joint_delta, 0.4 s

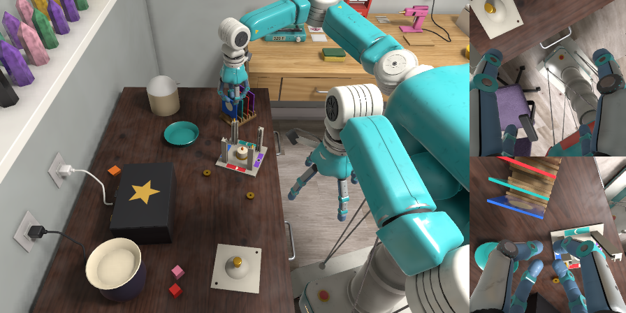R joints 57 98 -55 99 -79 84 110, 409 -520 154, 0 1 -100, 4 100 1, 21, tips 0 -17 123, 18 0 122, 0 17 122, -18 0 123. L joints 104 17 -62 92 -80 100 8, 349 -60 244, 0 0 -100, 0 -100 0, 126, tips 0 73 123, 73 0 123, 0 -73 123, -73 0 123. Torso joints 356. Camera 650 272 775, -20 -65 -73, -96 29 1

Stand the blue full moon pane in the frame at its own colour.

R461516485405514466556503t500499501i501500501m500502501r498500501
